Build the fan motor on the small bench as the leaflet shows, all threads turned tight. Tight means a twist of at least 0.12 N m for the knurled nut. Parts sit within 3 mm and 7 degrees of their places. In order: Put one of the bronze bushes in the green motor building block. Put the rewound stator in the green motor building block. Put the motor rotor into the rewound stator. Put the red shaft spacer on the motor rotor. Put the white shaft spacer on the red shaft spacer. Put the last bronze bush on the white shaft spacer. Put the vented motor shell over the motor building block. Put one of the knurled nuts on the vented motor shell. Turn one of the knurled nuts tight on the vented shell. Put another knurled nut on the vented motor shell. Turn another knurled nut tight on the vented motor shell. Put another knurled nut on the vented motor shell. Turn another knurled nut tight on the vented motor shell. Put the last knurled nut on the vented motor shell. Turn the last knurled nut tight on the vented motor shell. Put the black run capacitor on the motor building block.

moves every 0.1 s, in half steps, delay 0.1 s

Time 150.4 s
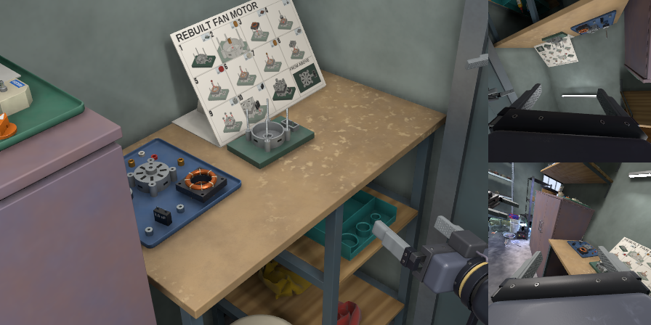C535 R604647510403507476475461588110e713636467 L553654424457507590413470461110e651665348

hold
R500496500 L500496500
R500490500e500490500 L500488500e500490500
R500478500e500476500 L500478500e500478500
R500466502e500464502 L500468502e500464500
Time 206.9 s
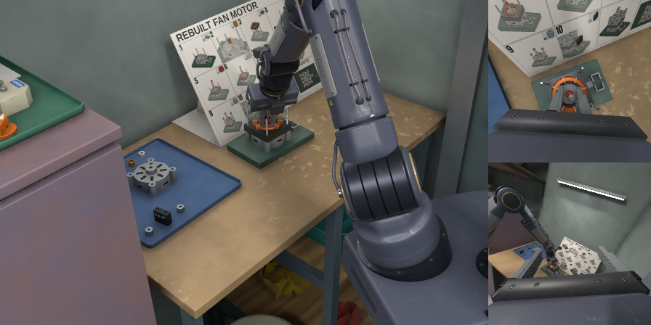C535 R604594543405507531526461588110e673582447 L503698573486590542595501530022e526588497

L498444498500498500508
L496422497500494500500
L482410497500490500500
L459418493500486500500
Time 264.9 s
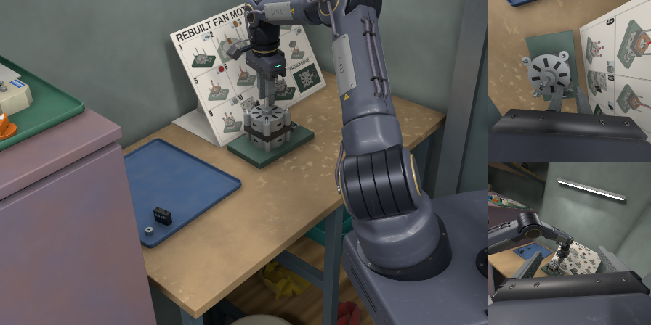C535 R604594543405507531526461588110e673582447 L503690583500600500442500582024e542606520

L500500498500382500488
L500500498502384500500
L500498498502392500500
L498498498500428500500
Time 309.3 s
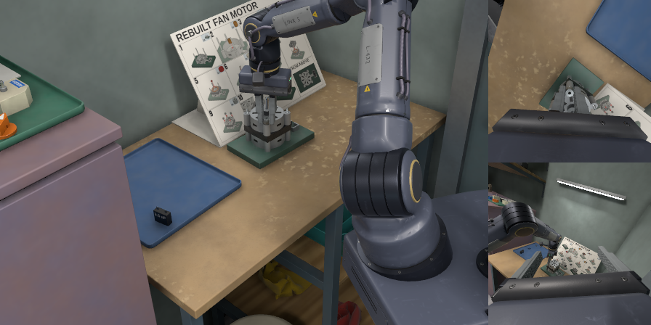C535 R604594543405507531526461588110e673582447 L503691559500600500407500537016e555597512

L496498497500616500500
L496498497500618500500e461480479
L496498497500618500500
L496498497500618500500
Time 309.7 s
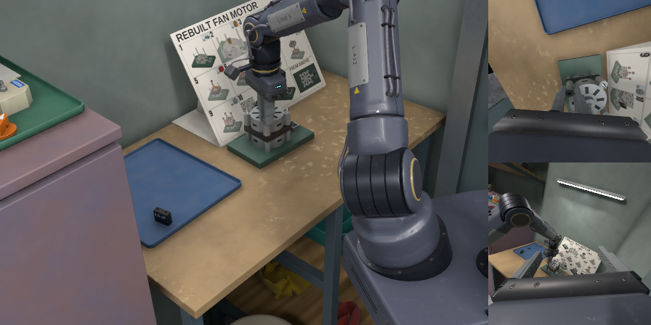C535 R604594543405507531526461588110e673582447 L503691559500600500462500592016e547593507

L496498497500618500500
L496498497500618500500
L496498497500616500500
L496498497500616500500e464494484
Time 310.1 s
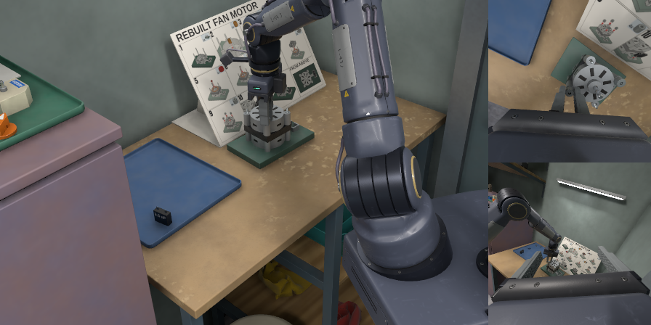C535 R604594543405507531526461588110e673582447 L503691559500600500543500590016e538590503

L496498497500616500500
L496498497500616500500
L497498495500616500500
L497498495500618500500
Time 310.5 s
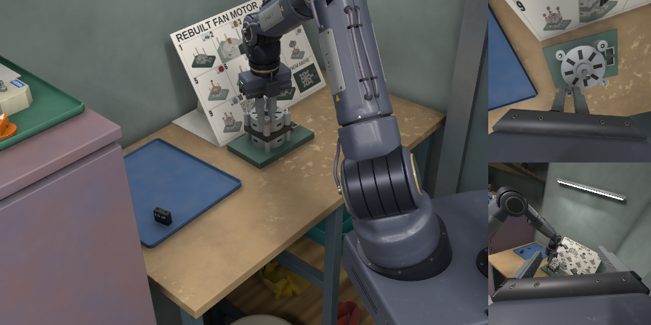C535 R604594543405507531526461588110e673582447 L503691559500600500595500531016e531589500

L497498495500618502500
L497498495500618502500
L496498497500618500500e471502489
L496498497500616500500
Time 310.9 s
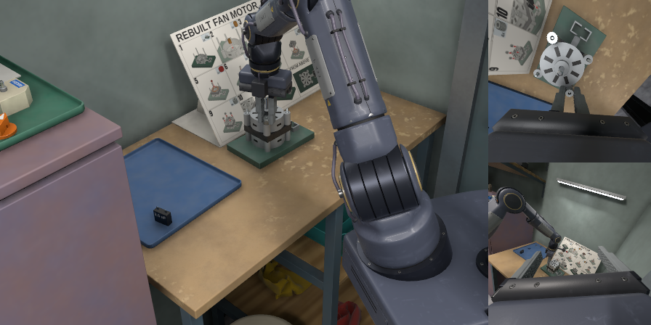C535 R604594543405507531526461588110e673582447 L503691559500600500587500451016e523589497

L496498497500614500500
L496498497500616500500
L496498497500620500500
L496498497502618500500
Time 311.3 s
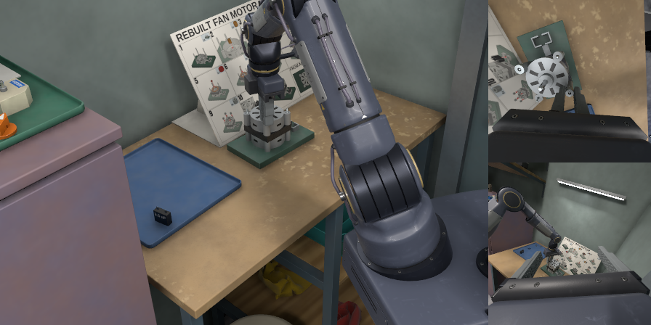C535 R604594543405507531526461588110e673582447 L503691559500600500525500403016e517589495

L496498497502614500500
L496498497500610502510
L496498497500574502508
L496498497502526500500
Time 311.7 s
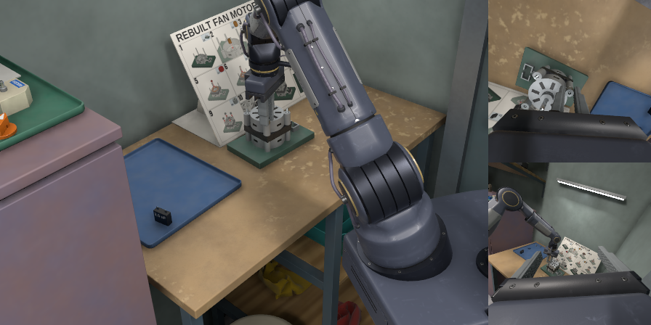C535 R604594543405507531526461588110e673582447 L503691559500600500447500415016e511591492

L496498497502464500500
L498498498500414500500e525492508
L502498498500388500500
L502498498500386500500
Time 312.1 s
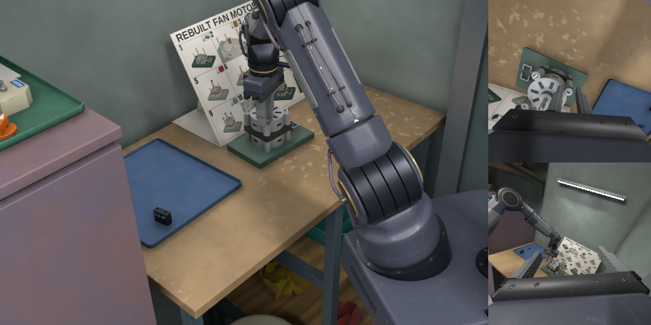C535 R604594543405507531526461588110e673582447 L502691558500600500461500408024e513591493

L500498498500386500500
L500498498500382500500
L500498498500382500500
L500498498500384500500
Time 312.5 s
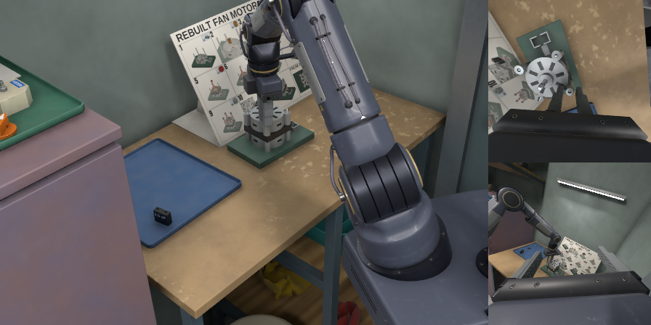C535 R604594543405507531526461588110e673582447 L502691559500600500541500409024e518589495

L500498498500384500500e538496516
L502498498500384500500
L502498498500386500500
L500500498500382500500
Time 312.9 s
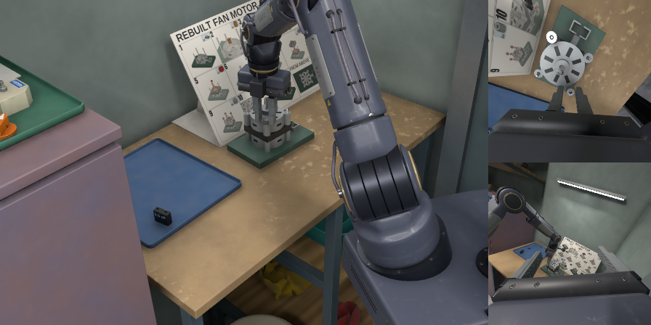C535 R604594543405507531526461588110e673582447 L502690559500600500594500467024e525588497

L498500498500382500500
L500498498500384500500
L500498498500386500500
L500500498500384500500e543508519
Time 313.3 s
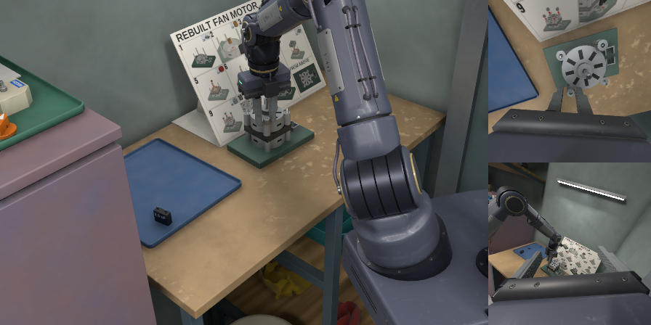C535 R604594543405507531526461588110e673582447 L502690559500600500588500548024e532588500

L500498498500384500500
L502498498500386500500
L500498498500386500500
L500500498500384500500
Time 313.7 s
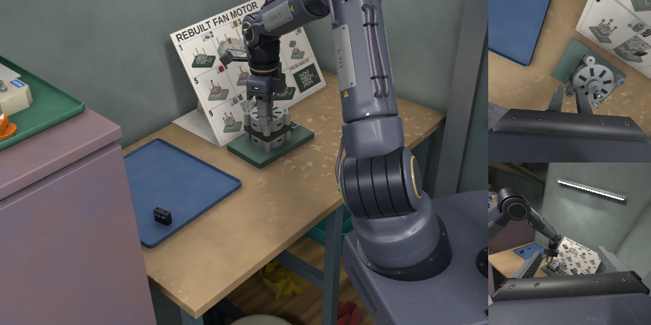C535 R604594543405507531526461588110e673582447 L502690559500600500525500597024e540590504

L500500498500382500500
L500498498502386500500e545520523
L500498498502386500500
L500498498500384500500
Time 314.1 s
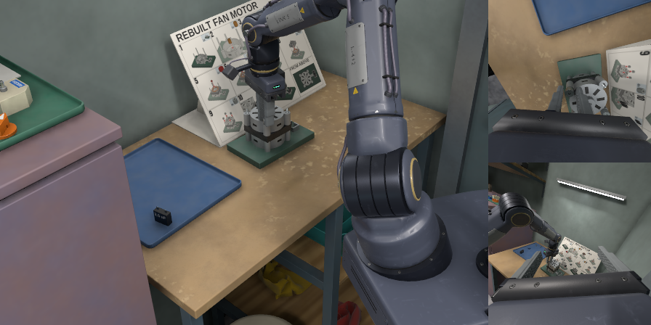C535 R604594543405507531526461588110e673582447 L502691559500600500446500584024e549593508

L498500498500384500500
L498500498500384500488
L500500498500384500500
L500498498500394500500
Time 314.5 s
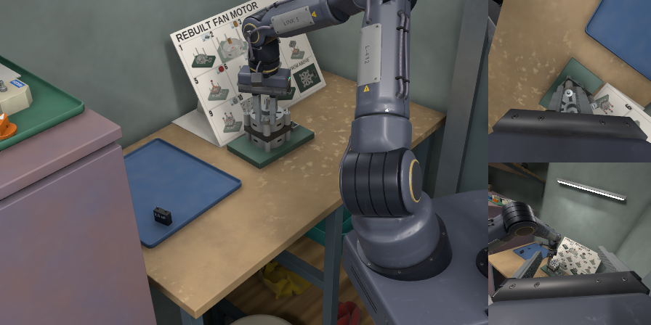C535 R604594543405507531526461588110e673582447 L502691559500600500401500517024e556598513

L500498498500428500500
L500498498500470500500
hold
hold
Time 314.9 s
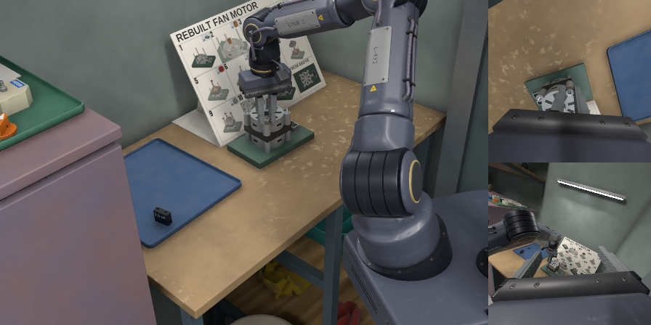C535 R604594543405507531526461588110e673582447 L503690559500600500406500466016e560602515

L496498497500502500495
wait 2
L496498497500546502500
L496498497500592502500e478480486
L496498497500614500500
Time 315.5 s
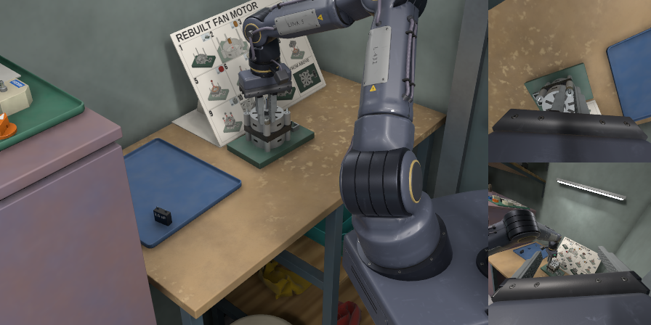C535 R604594543405507531526461588110e673582447 L503690559500600500403500476016e560601515

L496498497500614500500
L496498497500618500500
L496498497500618500500e463476480
L496498497500616500500
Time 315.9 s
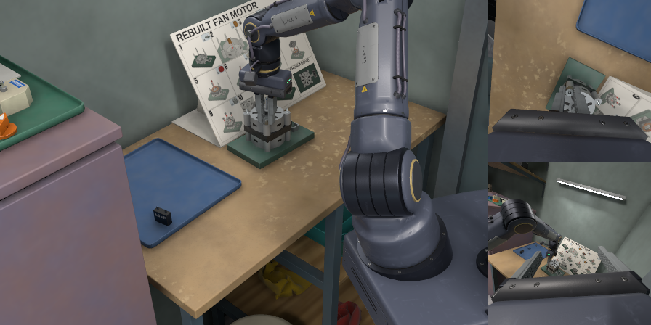C535 R604594543405507531526461588110e673582447 L503691559500600500416500554016e553596511

L496498497500616500500
L496498497500620500500
L496498497500618500500
L496498497500618500500
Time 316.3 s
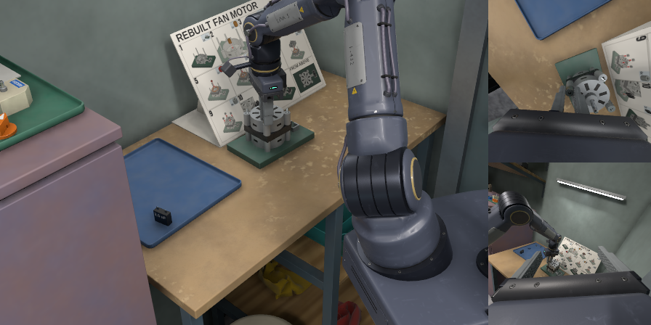C535 R604594543405507531526461588110e673582447 L503691559500600500481500598016e545592506

L496498497500616500500e462490482
L496498497500616500500
L496498497500618500500
L496498497500618500500
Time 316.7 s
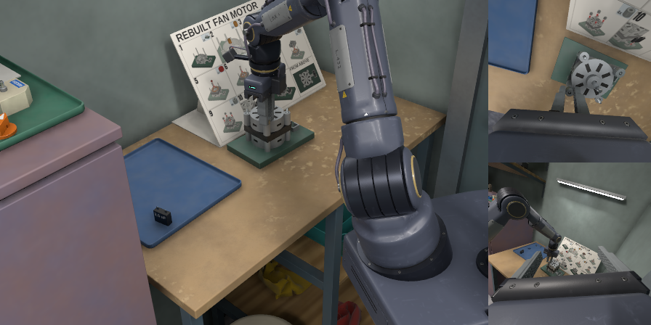C535 R604594543405507531526461588110e673582447 L503691559500600500560500580016e537589502

L496498497500616500500
L496498497500618500500
L496498497500618500500
L496498497500618500500e470500487
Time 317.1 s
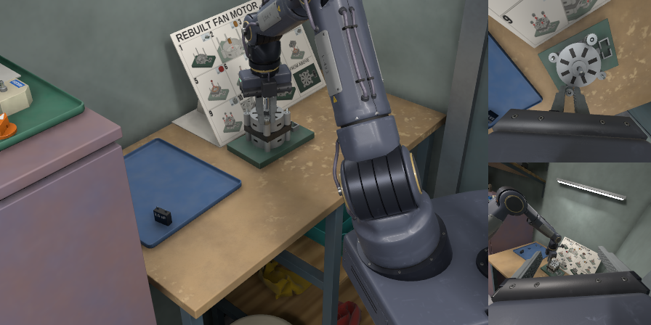C535 R604594543405507531526461588110e673582447 L503691559500600500599500512016e529588499

L496498497502616500500
L496498497502618500500
L496498497500618500500
L496498497500616502500
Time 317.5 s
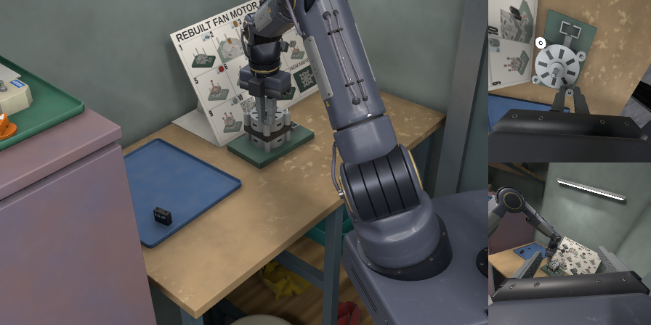C535 R604594543405507531526461588110e673582447 L503691559500600500576500435016e522589496

L496498497500618502500
L496498497500618500500
L496498497500618500500
L496498497502618500500e477506490
